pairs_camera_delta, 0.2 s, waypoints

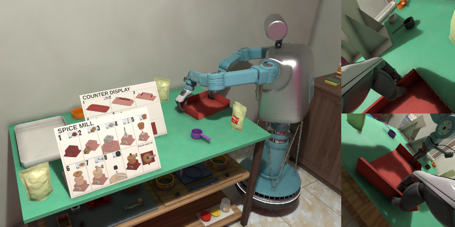R 299 -117 2058, 2 86 52, -77 34 -53, 4, tips 16 37 122, 21 56 124, 4 57 124. L 74 -28 1903, 12 80 59, 76 -45 46, 2, tips 15 -28 124, 21 -44 123, 4 -45 125. Base. Camera 936, 2 -87 -49

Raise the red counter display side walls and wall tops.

R: position x=-1 y=+1 z=+2 rotation rx=-4.4 ry=-2.8 rz=+4.8 grip=-4 thumb thumb_x=+1 thumb_y=+18 thumb_z=-7 index index_x=-1 index_y=-12 index_z=-4 middle middle_x=+0 middle_y=-5 middle_z=-1 | L: position x=+0 y=+6 z=+1 rotation rx=-0.4 ry=-0.1 rz=-0.2 grip=-2 thumb thumb_x=+3 thumb_y=-17 thumb_z=-5 index index_x=+0 index_y=+4 index_z=-2 middle middle_x=+0 middle_y=+2 middle_z=-1 | base forward=+0 left=+0 turn_left=+0.0
